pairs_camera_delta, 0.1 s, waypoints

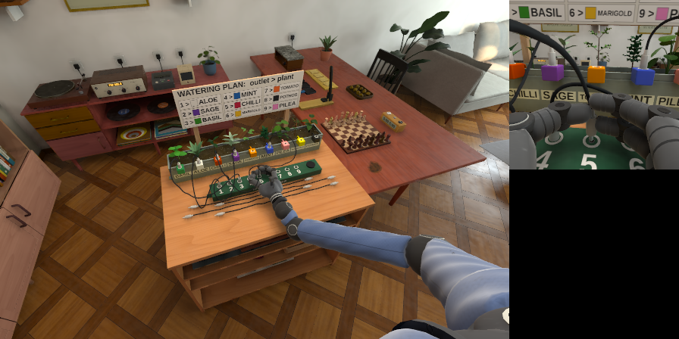R 24 2 1145, -38 -65 66, 93 -25 28, 0, tips 0 -15 159, 15 3 160, -15 12 161. Base. Camera 920, 0 -69 -73

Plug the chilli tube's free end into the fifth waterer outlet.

position x=+1 y=+5 z=+6 rotation rx=-0.5 ry=+0.5 rz=-0.1 thumb thumb_x=+0 thumb_y=+9 thumb_z=-5 index index_x=+0 index_y=-5 index_z=-3 middle middle_x=+0 middle_y=-8 middle_z=-4 | base forward=+1 left=+1 turn_left=+0.0
